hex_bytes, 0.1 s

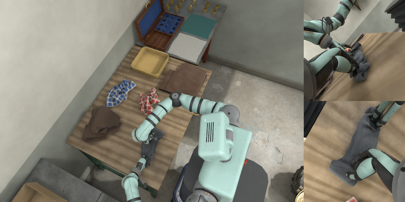R -58 1307 502, 52 58 63, -37 82 -44, 27, tips 13 19 104, 18 59 105, 3 60 105. L -107 1332 353, 18 88 44, -33 47 -82, 0, tips 11 -43 102, 18 -39 104, 2 -40 104. Base. Camera 2148, -4 86 50, 100 5 0

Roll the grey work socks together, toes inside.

8077DB7AF7538097F252C7FF7CC80180083680180082F806800800800800800800FFF800800800800800800800800800800800800
